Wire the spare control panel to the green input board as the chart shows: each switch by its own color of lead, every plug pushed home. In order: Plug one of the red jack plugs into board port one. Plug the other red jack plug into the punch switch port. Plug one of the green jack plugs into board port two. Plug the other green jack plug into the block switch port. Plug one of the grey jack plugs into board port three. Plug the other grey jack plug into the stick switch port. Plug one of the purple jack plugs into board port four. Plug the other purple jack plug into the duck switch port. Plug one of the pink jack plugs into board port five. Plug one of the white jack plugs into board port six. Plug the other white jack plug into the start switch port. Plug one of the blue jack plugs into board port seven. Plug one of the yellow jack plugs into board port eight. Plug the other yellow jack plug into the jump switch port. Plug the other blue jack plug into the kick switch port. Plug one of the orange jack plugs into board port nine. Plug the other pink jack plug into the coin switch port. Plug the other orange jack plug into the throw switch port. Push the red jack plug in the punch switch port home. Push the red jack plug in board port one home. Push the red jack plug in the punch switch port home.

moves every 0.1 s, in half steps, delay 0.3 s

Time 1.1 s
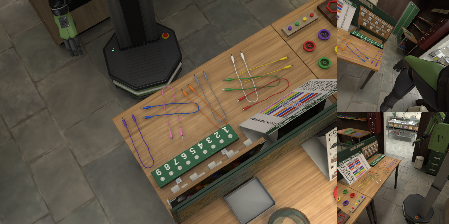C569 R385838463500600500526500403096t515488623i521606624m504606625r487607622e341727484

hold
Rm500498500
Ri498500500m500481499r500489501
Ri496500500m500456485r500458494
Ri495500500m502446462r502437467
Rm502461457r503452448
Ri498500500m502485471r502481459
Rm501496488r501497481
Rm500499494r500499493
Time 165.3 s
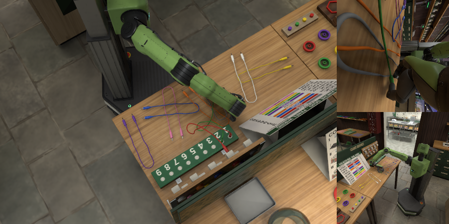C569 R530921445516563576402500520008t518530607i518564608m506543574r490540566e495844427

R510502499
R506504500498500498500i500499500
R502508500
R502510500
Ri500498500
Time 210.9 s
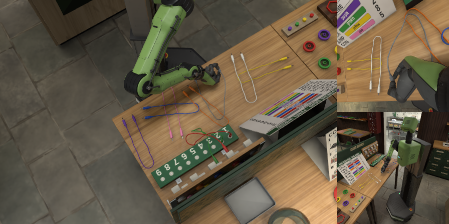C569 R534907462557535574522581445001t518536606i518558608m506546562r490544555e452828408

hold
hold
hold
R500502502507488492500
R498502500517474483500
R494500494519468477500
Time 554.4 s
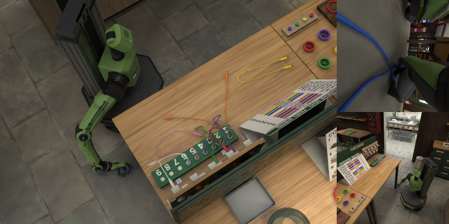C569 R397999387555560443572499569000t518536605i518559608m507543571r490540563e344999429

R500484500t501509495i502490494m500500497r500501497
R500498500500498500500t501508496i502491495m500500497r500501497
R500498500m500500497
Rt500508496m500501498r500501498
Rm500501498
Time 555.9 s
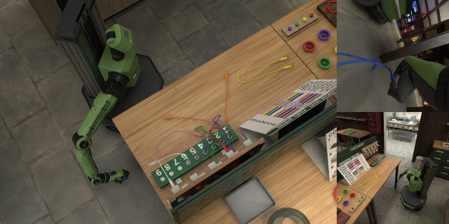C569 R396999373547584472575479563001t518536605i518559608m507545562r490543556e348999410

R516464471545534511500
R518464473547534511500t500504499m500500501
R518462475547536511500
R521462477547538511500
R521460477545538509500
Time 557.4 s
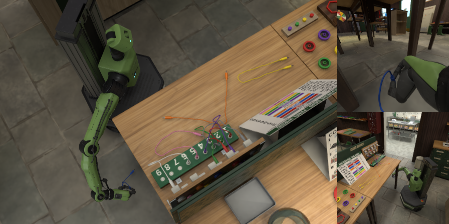C569 R408999356533581549589490456001t518536606i519558609m507545563r490543557e362999398

hold
hold
hold
hold
R500496500
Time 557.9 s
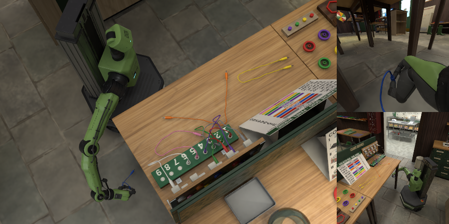C569 R408999356533581549589490456001t518536606i519558609m507545563r490543557e362999398

R500488500e500490500
R500480500e500480500
R500474502e498474500
R500472502e500472500
R500464502e500464500
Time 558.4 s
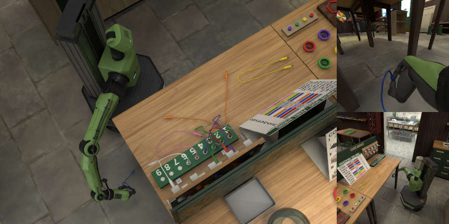C569 R408999356533581549589490456001t518536606i519558609m507545563r490543557e362999398

R500456500e500458500
R498450500e500454500
R500446500e502454498
R500444502e502452498
R500446502e502454498
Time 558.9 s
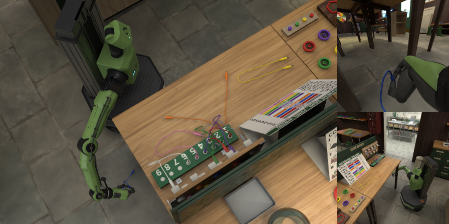C569 R408999356533581549589490456001t518536606i519558609m507545563r490543557e362993398

R500450502e500454500
R500450502e500454500
R500452504e500456500
R500454504e500456500
R500454502e500456500
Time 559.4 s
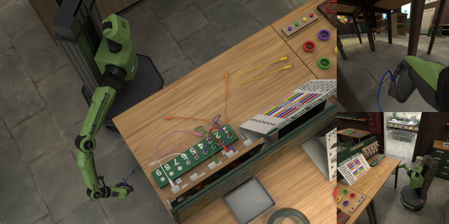C569 R408999356533580550589490456001t518536606i519558609m507545563r490543557e362977397

R500448502t501504498i500496498e502454500
R500452502e500456500
R500452502e500456500
R498452504e500456500
R500450502e500454500
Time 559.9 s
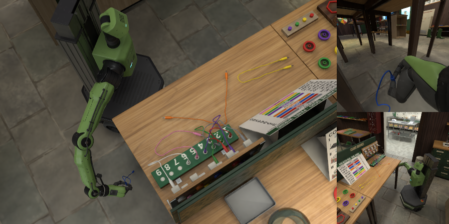C569 R408999356533580550589490457001t518536606i519558609m507545563r490543557e362967397

R500450502e500454500
R500450502e500454500
R500452504e500456500
R500452504e500456500
R498452502e500456500
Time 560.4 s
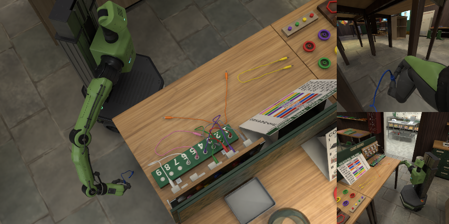C569 R408999356533580550589490457001t518536606i518558609m507545563r490543557e362955397

R498450502e500456500
R500452502e500456500
R500452502e500456500
R500452504e500456500
R500450504e500454500
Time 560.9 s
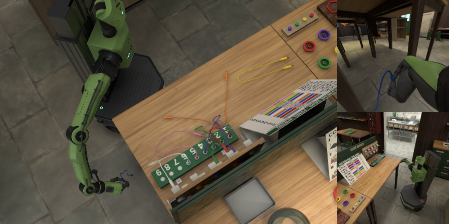C569 R408999356533580550590490457001t518536606i518558609m507545563r490543557e362942397

R500452502e500456500
R500450502e500456500
R500450502e500456500
R500452502e500456500
R500452502e500456500
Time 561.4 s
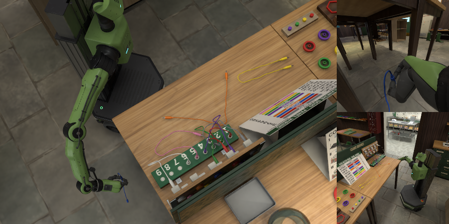C569 R408999356533580550590490457001t518536606i518558609m507545563r490543557e362930397

R500452504e500456500
R500452504e500456500
R500452502e500456500
R500454502e500456500
R500458502e498458502
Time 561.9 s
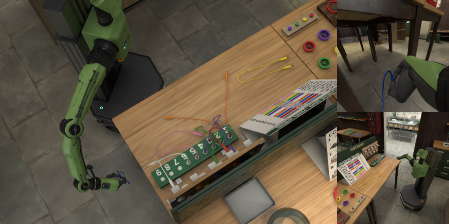C569 R408992356533580550589490457001t518536606i518558609m507545563r490543557e362915397

R500466502e498462502
R500474502e498472502
R500480500e500480500
R500486500e500488500
hold
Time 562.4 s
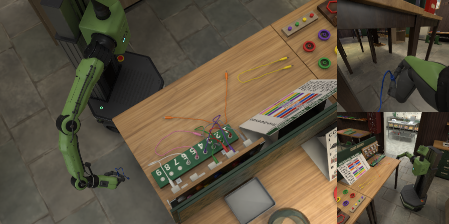C569 R408982356533581549589490456001t518536606i518558609m507545563r490543557e362905398

hold
hold
hold
hold
R500494500
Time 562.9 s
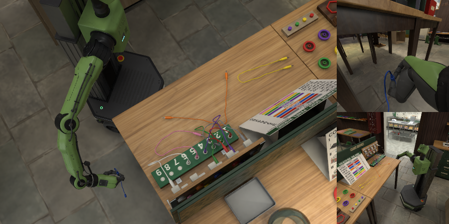C569 R408980356533581549589490456001t518536606i518558609m507545563r490543557e362902398

R500484500e500486500
R500468500e500470500
R500454500e502458500
R500444502e502452498
R500442502e502452498
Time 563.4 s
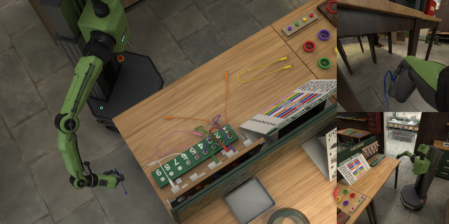C569 R408978356533581549589490456001t518536606i518558609m507545563r490543557e362901398

R500446502e502454498
R500452502e500456500
R500460504e498458502
R500476504e496472502
hold
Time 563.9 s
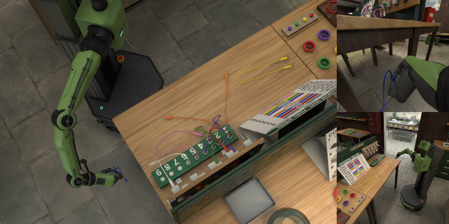C569 R408964356533580550589490456001t518536606i518558609m507545563r490543557e362886397

hold
hold
hold
hold
hold
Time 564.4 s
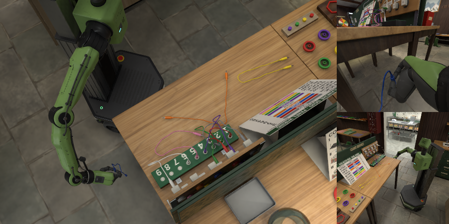C569 R408960356533581549589490456001t518536606i518558609m507545563r490543557e362882398

hold
hold
hold
hold
hold
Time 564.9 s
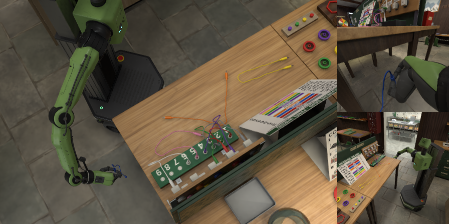C569 R408960356533581549589490456001t518536606i518558609m507545563r490543557e362882398

R504462494509500481500
R509422487516500461500
R513404485517498457500t500505497
R513400489514492461500t500506497i501495498r500500499
R517396491508488467500t500507496i501494497
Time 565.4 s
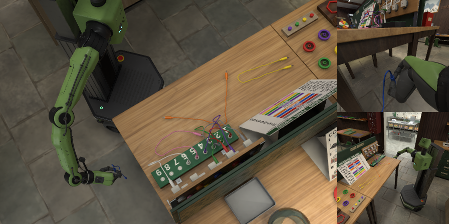C569 R409957355537578550589486456001t518536606i518558609m507545563r490543557e362884398

R519394489502484472500i502493496m500500499
R521392487495482480500t501508495i501492495
R523394488491482487500t502509495i502491495
R527390490489482489500t501508496i501492496
R528392492485484491500t501505498i501495498
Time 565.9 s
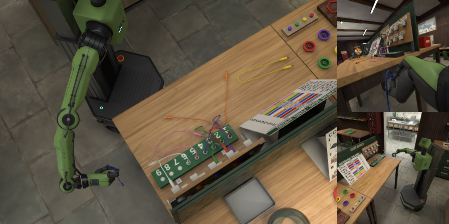C569 R414927352555557561583460462000t517536606i519559609m507545563r490543556e370884395

R528392494484484495500t500504498i500496498
R530394498484482497500t501504498m500500501
R530396502484482497500
R532394506482482497500r500500501
R533394512482482497500
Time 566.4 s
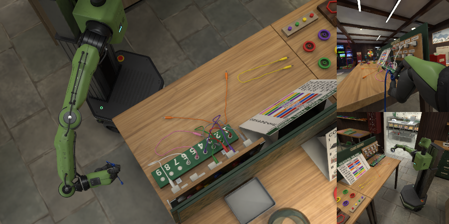C569 R420901349550561562585451480001t518536606i518559609m507545562r490543556e375871391

R535394516480482499500
R535398522480482499500
R536400528482482499500
R536402536482482499500
R539402542482482499500
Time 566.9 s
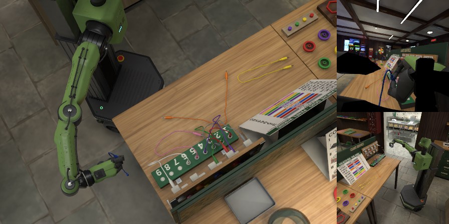C569 R428873350541571558586448503001t518536606i518559609m507545563r490543557e380854389

R539406548482482499500
R538412556482482497500
R536418562484482497500
R534422568486484495500
R533426574486484493500t500506497i501495497r500500499
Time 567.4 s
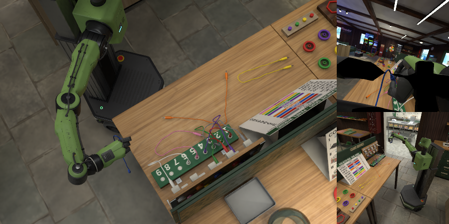C569 R438847360531580551583451527001t518536606i518559609m507545563r490543557e384835392

R533432580485486491500i501494497
R531436582487490489500t501507496i502493496m500500499
R531438584487494487500t501508496i502492496
R531438582485500483500t501509495i501491495
R533436580485506479500i501491495
